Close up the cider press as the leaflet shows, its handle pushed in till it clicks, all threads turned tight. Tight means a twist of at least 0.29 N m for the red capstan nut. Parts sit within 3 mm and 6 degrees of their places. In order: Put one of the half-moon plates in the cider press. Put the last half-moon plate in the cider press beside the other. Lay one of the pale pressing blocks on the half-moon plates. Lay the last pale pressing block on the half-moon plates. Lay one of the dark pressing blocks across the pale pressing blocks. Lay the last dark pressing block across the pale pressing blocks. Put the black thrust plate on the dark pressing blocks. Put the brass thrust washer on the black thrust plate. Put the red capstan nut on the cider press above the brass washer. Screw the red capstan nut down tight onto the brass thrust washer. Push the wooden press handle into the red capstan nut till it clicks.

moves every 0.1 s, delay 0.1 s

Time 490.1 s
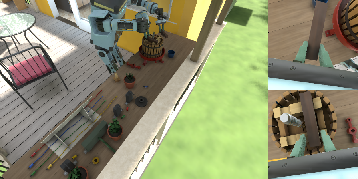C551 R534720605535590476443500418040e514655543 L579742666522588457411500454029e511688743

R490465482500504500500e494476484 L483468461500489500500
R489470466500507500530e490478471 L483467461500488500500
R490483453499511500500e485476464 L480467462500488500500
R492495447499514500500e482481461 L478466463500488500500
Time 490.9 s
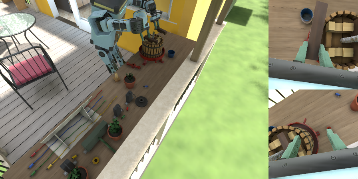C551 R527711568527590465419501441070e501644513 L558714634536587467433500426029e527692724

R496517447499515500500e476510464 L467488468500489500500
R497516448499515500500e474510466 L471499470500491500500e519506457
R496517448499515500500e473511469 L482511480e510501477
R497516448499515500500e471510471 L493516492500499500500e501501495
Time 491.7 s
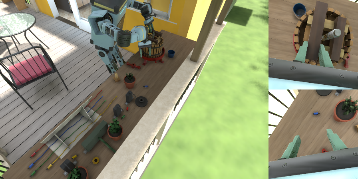C551 R524725524509589455402500480070e480653489 L546716622540587472443500418029e535695709

R496517448499515500500e474514484
R497517449499515500500
R497516449499515500500
R496517449499515500500
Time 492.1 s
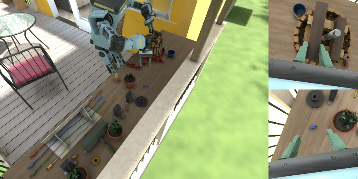C551 R522733498497588453400500506070e466659481 L546716622540587472443500418029e535695709

R496519450499515500500
R496520450499515500500e492506497
R497523451499515500500
R497524453499515500500
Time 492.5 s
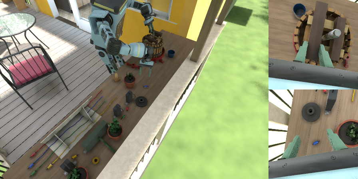C551 R521741479487588454404500526070e462662479 L546716622540587472443500418029e535695709

R497529456499515500500
R497532458499514500500
R497537462499513500500
R498541467500512500500
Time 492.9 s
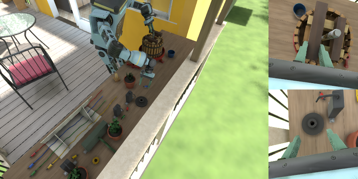C551 R519754459476587456412500547070e464668480 L546716622540587472443500418029e535695709

R499544477500508500500
R500545486500505500500
R500537494
R501525499
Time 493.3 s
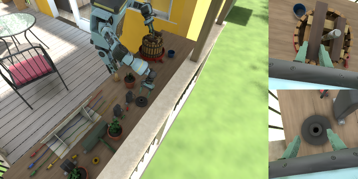C551 R518773449471587459418499557070e472680486 L546716622540587472443500418029e535695709

R501512501500500499500
hold
hold
R496507498 L498508496500499499500
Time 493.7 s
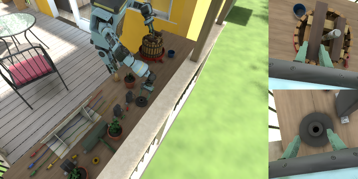C551 R518777449472587459418500557070e474684488 L546716622540587472443500418029e535695709

R492514495 L497515493499498499500
R491517494 L497515494
R493515493 L498512497
R495513495 L500510499
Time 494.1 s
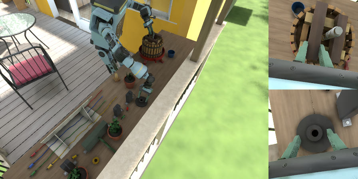C551 R515784446472587459418500557070e474688490 L545722620541587472444500417029e534699707

R497509496 L500510500
R499505498 L500509500
L500507500
L500504500
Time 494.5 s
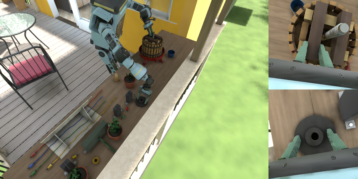C551 R514786445472587459418500557070e474690491 L545726620541587472444500417029e533701708

L500502500
L500501500
hold
R499501500500500500460 L500501500500499500511
R499501500500500500460
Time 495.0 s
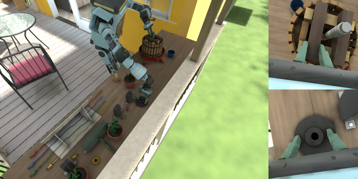C551 R514786445472587459418500557070e474690491 L545727620541587472444500417029e532701708

R500501499500500500460
R500501499500500500460
R500502499500500500490
R500502499500500500490
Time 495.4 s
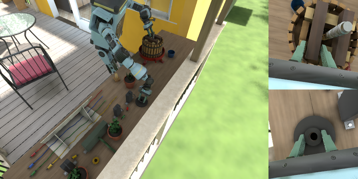C551 R514786446471587459418500557044e474690491 L545727620541587472445500417040e532701708

R500502499500500500490
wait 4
R501492500e500490496 L498490501
R501481502e495481491 L497481504
R504467512499499500500 L504476511
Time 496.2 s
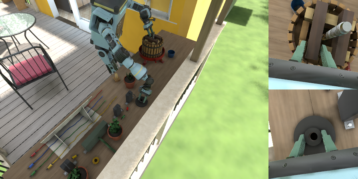C551 R514784446471587459418500557044e473687488 L545724620541587472445500417040e533700708

R506460526499497500500 L514478519
R509461537499493500500 L529484524501500501500
R510464541500490500500 L542490526501500502500
R510468543500487500500 L547494527501500502500
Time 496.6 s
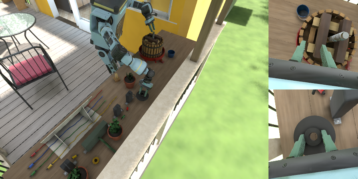C551 R516771456474587457415500553044e469677484 L551716627541587473445500417040e533694714

R511468543500486500500 L546496529501500502500
R511469544500486500500e503484499 L539497536501500502500
R511470545499485500500e506485501 L531498543501500501500
R511471546499485500500e509487503 L521499549501500501500
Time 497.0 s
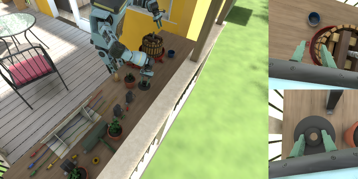C551 R521757477484587453405500532044e468668482 L572714643538589475445500417040e527686728

R511471547500485500500e511488505 L515499553501500501500
R510471546500486500500e513488506 L513500551501500501500
R510472546500486500500e516489508 L515500545501500501500
R511473546500485500500e518489510 L515501534
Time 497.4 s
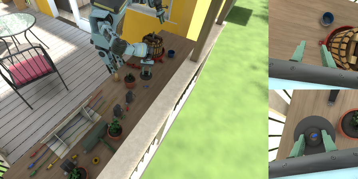C551 R525746495494587450401501513044e472664483 L578714662536590476445500417040e518681739

R512472546500485500500e520488512 L513499522
R511472546499485500500e522487515 L507500510
R510473546499485500500e523488517 L502501503
R510472547500486500500e523486518 L500500500500500500500
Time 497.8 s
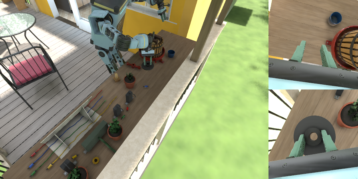C551 R530735515505587450401500490044e480660489 L583714673535591476445500417040e514679743

R509473547500486500500e524486520 L500501500
R510472547500485500500e523486522
R511472546500485500500e522485524
R510473546500486500500e522485526
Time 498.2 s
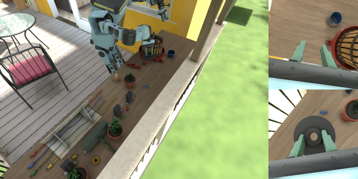C551 R535722538517587453406500465044e492652500 L584714673535591476445500417040e515678743

R510473547500486500500e521485528
R510472547500485500500e519483529
R510471547500485499500
R509474547500486499500
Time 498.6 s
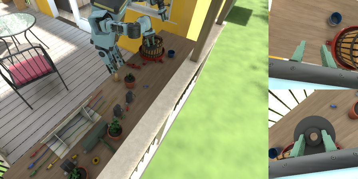C551 R540711559527587458416500445044e501645513 L584714673535591476445500417040e515679743

R510473548500486499500
R510475548499485500500
R510476549499485500500
R510478550500487499500
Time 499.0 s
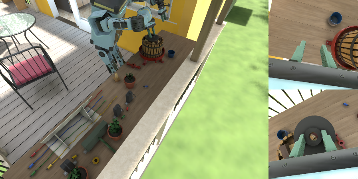C551 R544700580535587465430499428044e507640527 L584714673535591476445500417040e515679743

R510483550500489499500e510490538
R509493548500492500500e510496540
R508504542500495500500e509503536
R505512526e506508523
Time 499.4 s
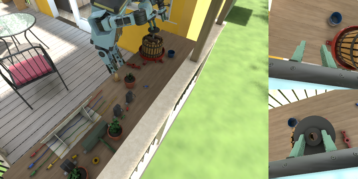C551 R548695599540587470441499419044e511638541 L584714673535591477445500417040e515679743

R502515510e503508509
R500510501e501505501
Re501502499
hold
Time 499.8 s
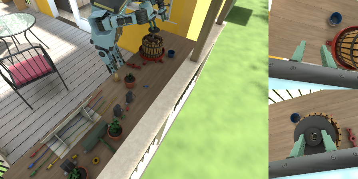C551 R549701606541587471443500418044e513642547 L584714673535591476445500417040e515679743

hold
hold
hold
R499505500
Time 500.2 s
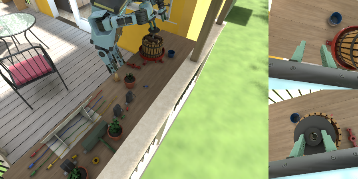C551 R549701606541587471443500418044e513642547 L584714673535590476445500417040e515679743

R499511500
R499513500
R500511500
R499511500
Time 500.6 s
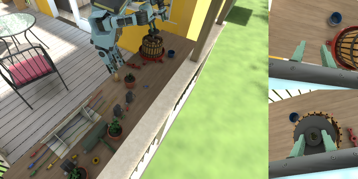C551 R549706606541587471443500418044e513644547 L584714673535591476445500417040e515679743

R499511500
R499512501
R500512501
R500511501
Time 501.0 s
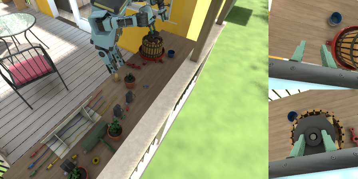C551 R549713606541587471443500418044e514649548 L584714673535591476445500417040e515679743

R499511500
R499510500501500500500
R499508501
R499505500
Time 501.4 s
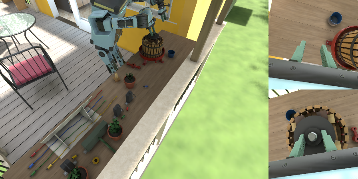C551 R549718606541587472443500418044e515652548 L584714673535591476445500417040e515679743

R500504500500500500515
R500501500
hold
hold
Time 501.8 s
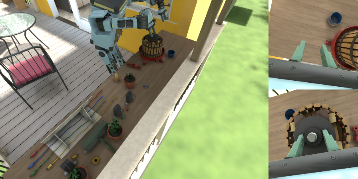C551 R549720606541587472443500418059e515652548 L584714673535591476445500417040e515679743

hold
hold
R497491501
R495480503
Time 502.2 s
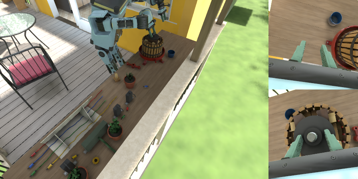C551 R549718606540587472443500418059e515652548 L584714673535591476445500417040e515679743

R493471505
R491467503e496478501
R490469486499504500500
R490476467500509500500
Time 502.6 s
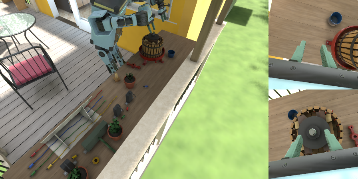C551 R545705605540587471441500419059e513643546 L584714673535590476445500417040e515679743

R490487454501514501500
R491495448500517501500e489494463
R493500448500519501500e485485465
R493501448500519501500e484487467
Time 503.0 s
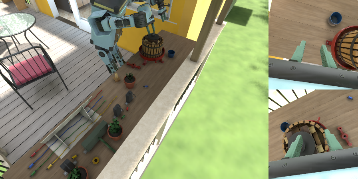C551 R541702583531588463423500436059e508639530 L584714673535591476445500417040e515679743

R493503449500519501500e484496465
R493505449501519501500
R493504449501519500500
R493506449500518500500
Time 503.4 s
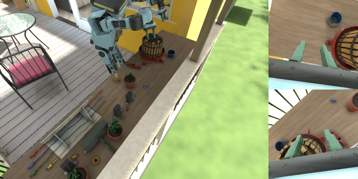C551 R539703564520588458410500457059e502638519 L584714673535591476445500417040e515679743

R493507450500518501500
R493509451501518501500
R494512453501516500500e478507473
R495514457500513500500e480507477
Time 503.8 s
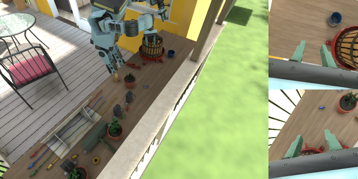C551 R535708539506589455401500486059e491643501 L584714673535591476445500417040e515679743

R497515470500508500500e486508484
R498516483
R500509494
R500503499
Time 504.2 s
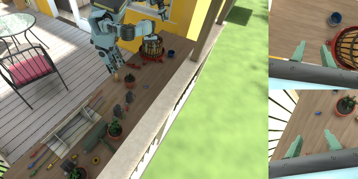C551 R534714530503589455400500493059e487645496 L584714673535591476445500417040e515678743

hold
hold
B499499500
B496496500
B492491500
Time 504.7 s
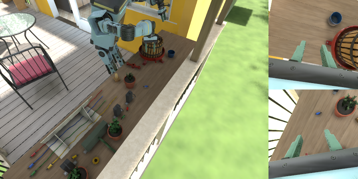C551 R534714530503589455400500493059e487646496 L583714673535591476445500417040e514678743

B488487500
B484482500
B480478500
B476474500
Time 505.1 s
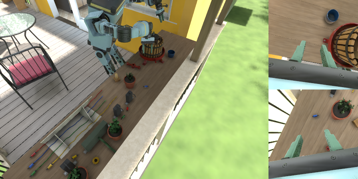C551 R525714524503589455400500493059e478646490 L575714667535591476445500417040e505678737

B474471500
B472468500
B469466500
B468465500
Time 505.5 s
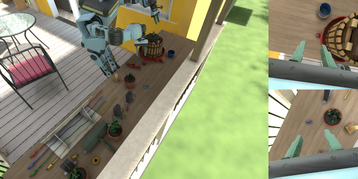C551 R510714514503589455400500493059e462646480 L559714657535591476445500417040e490678727

B467464500
B466463500
B466463500
B467464500
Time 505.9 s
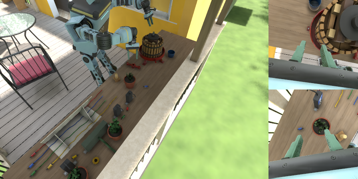C551 R493714504503589455400500493059e448646471 L543714647535591476445500417040e476678718

B469466500
B471468500
B473470500
B475472500
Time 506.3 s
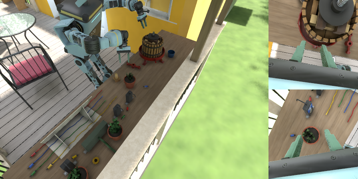C551 R476714493503589455400500493059e431646460 L526714636535591476445500417040e459678707

B478475500
B481479500
B485484500
B489488500
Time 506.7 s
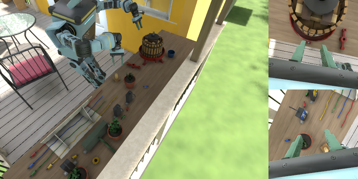C551 R463714484503589455400500493059e416646451 L513714627536590477445500417040e444678698

L501501501 B493493500
hold
B500498500
B501495500
